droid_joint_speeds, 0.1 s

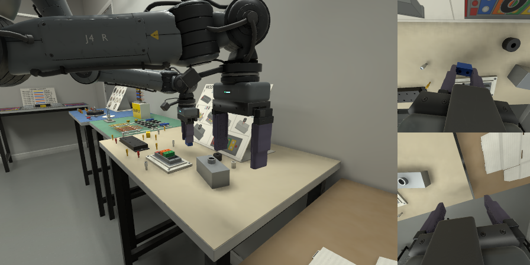R joints -21 -8 24 123 6 -101 -23, 268 -369 155, 0 0 -100, -14 -99 0, 94. L joints 13 -3 -26 74 -42 -85 53, 424 22 66, 0 0 -100, -26 -97 0, 35. Torso joints 670. Base. Camera 2 -600 280, 59 77 -25, 79 -61 -2

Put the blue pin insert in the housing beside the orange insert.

[0.01, 0.00, 0.00, 0.00, 0.00, 0.00, 0.00, 0.00, -0.11, -0.03, 0.15, 0.23, -0.44, -0.16, -0.40, 0.73, 0.000, 0.000, 0.000, 0.00]
